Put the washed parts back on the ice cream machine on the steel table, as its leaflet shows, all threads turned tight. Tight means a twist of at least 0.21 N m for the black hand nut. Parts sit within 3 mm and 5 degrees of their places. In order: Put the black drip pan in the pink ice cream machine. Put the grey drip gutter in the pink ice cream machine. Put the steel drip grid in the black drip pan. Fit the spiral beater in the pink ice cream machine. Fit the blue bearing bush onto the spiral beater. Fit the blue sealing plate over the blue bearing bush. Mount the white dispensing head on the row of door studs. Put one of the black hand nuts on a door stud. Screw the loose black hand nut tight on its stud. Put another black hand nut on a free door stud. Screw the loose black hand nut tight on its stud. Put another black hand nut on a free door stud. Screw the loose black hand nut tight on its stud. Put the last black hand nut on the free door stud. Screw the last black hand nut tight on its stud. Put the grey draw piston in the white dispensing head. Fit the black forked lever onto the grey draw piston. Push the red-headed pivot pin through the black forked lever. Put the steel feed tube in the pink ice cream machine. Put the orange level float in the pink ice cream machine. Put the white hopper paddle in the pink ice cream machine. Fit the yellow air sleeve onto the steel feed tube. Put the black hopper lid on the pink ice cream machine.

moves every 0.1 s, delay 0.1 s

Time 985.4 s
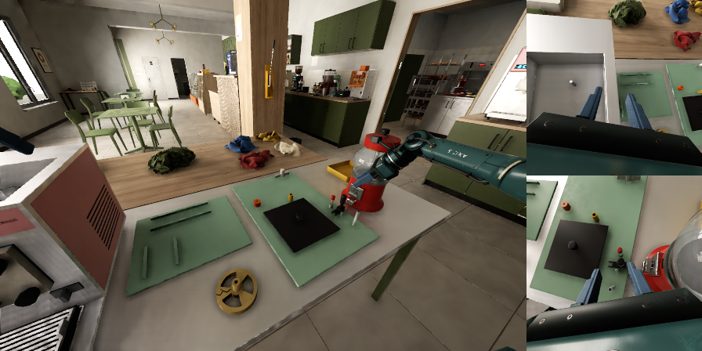C530 R587588388455582536562500578046e614540294 L381531327486576563598500520043e370518225

B504496498
hold
hold
hold
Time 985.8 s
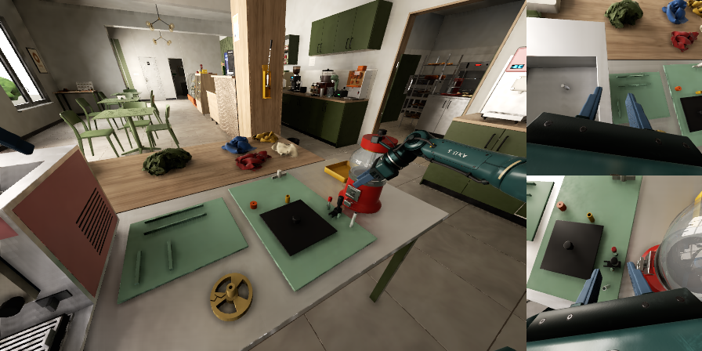C530 R587588388455582536562500578046e613540293 L381531327487576563598500520043e369518225

hold
hold
hold
R498513500
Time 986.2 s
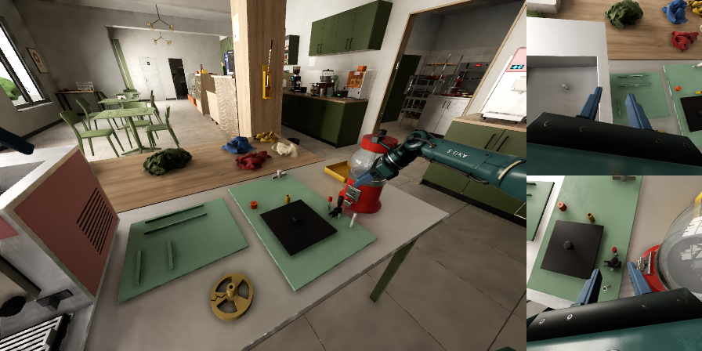C530 R587588388455582536562500578046e613540293 L381531327487576563598500520043e369518225

R495526501
R494532502
R494529501
R497517500
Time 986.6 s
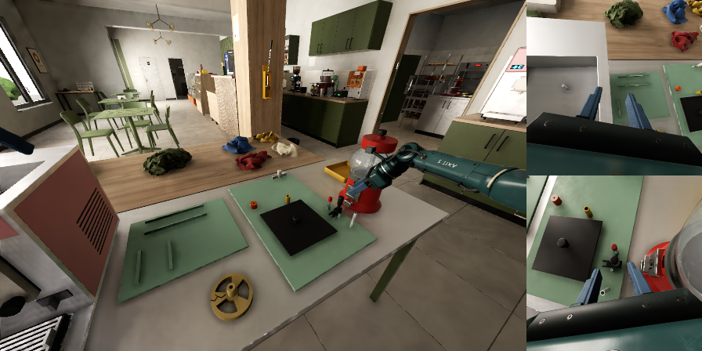C530 R585601388455582536562500578046e612544295 L381531327487576563598500520043e369518225

R499505500
hold
hold
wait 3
R496510504500501500500
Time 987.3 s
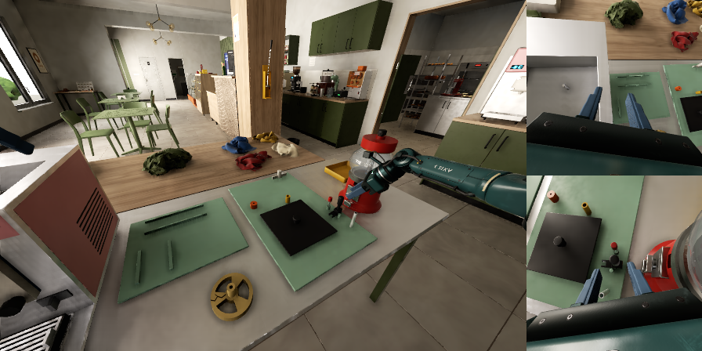C530 R585601389455582536562500578046e612545295 L381531327487576563598500520043e369518225

R492519507500502500500
R490521508
R491517507500501500500
R493513505501501500500
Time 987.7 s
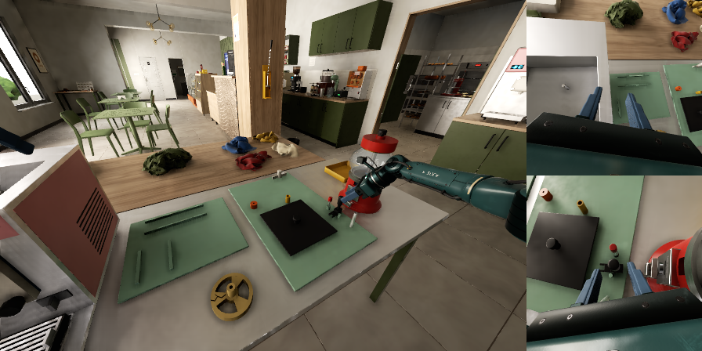C530 R581609392456582537564500577046e609548298 L381531327487576563598500520043e369518225

R495511504
R495510504
R495509504
R497505503
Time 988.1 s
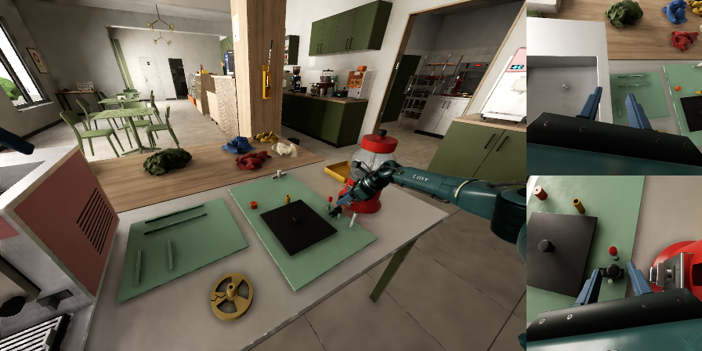C530 R579614393456581537564500577046e606550300 L381531327487576563598500520043e369518225

hold
R500500500
R501500500500500500460
R501500500500500500460
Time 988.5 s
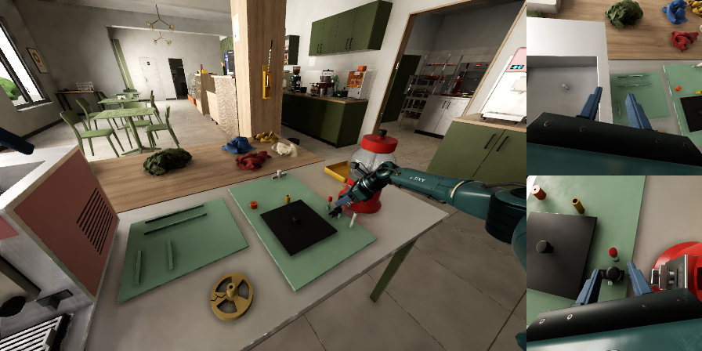C530 R579614394456581538564499577036e606550301 L381531327487576563598500520043e369518225

R500500500500500500460
hold
hold
hold
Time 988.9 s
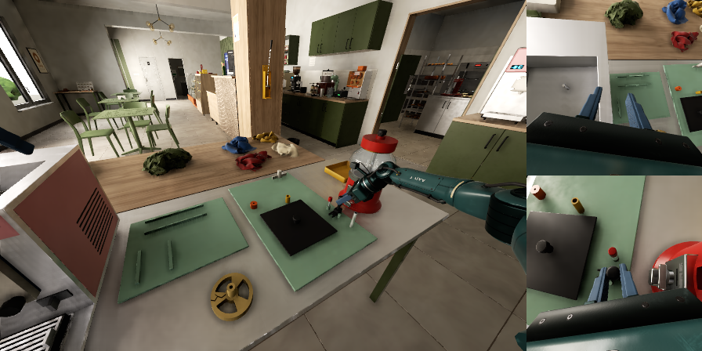C530 R579614394456581538564499577020e606550301 L381531327487576563598500520043e369518225

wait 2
R500488500
R499475500500501500500
R496468500499503500500
R492467500499507500500
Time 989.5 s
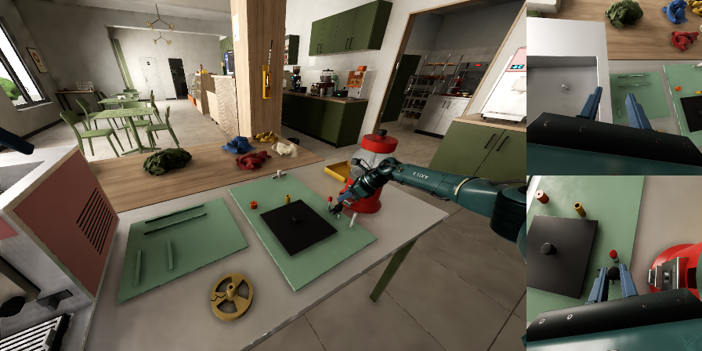C530 R578605394457582538566500575020e608546300 L381531327487576563598500520043e369518225

R483462500500515500500e508475491
R473457500500524500500e505466492
R469456499500527500500e498464497
R467455500500528500500
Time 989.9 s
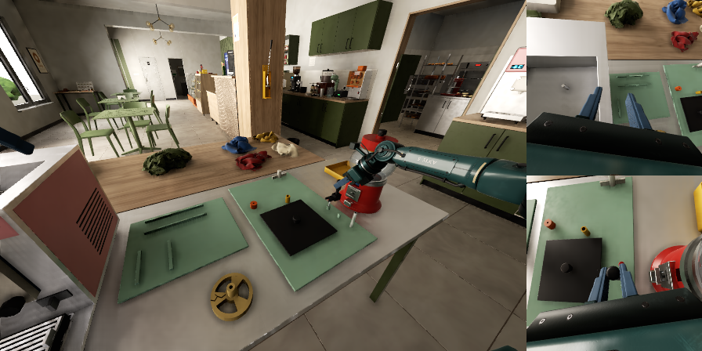C530 R569590394468582548583500556020e609533297 L381531327487576563598500520043e369518225

R468454500499529500500
R467452499499530501500
R467451498500531501500
R467451498500531500500
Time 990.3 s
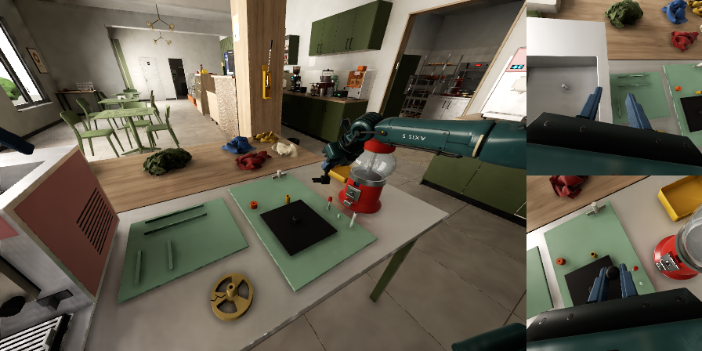C530 R555569393491582557599501515020e599518301 L381531327487576563598500520043e369518225

R466452498500531500500
R465451498500532500500
R465450497500532500500e436470509
R466451496500531500500
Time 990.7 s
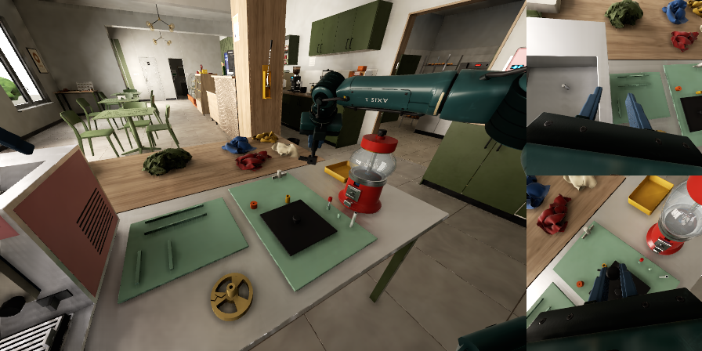C530 R540547392518582554595500468020e575504306 L381531327486576563598500520043e369518225

R474464496500522500500
R487485498500509500500
hold
hold
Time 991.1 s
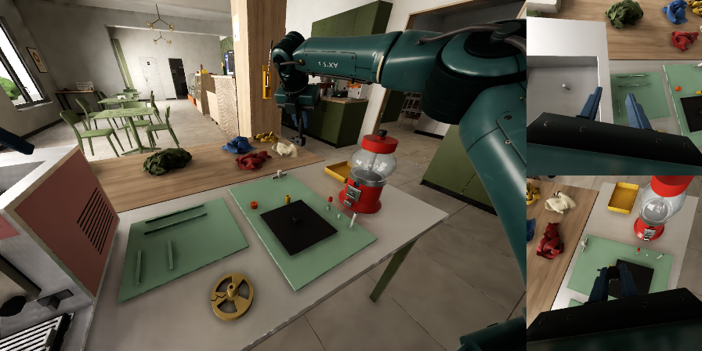C530 R531535391531582548583500445020e561501307 L381531327487576563598500520043e369518225

hold
R499500500500500500500
hold
B499501500
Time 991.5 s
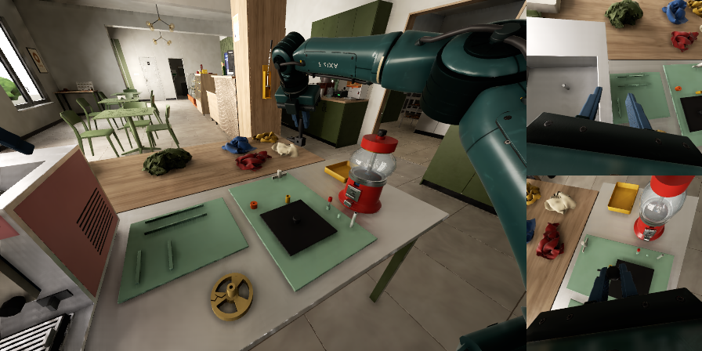C530 R531535391531582548583500445020e561501307 L381531327487576563598500520043e369518225

B498503499
R500499499 B498505499
B497506499
B496508499
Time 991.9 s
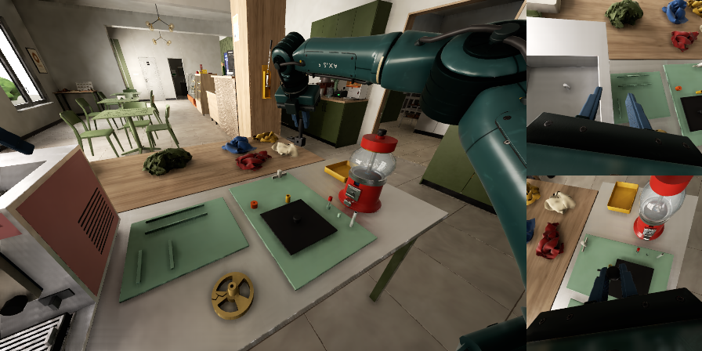C530 R531535391531582548584500445020e561501307 L381531327487576563598500520043e369518225

B494510498
B493512498
B493513497
B493515497
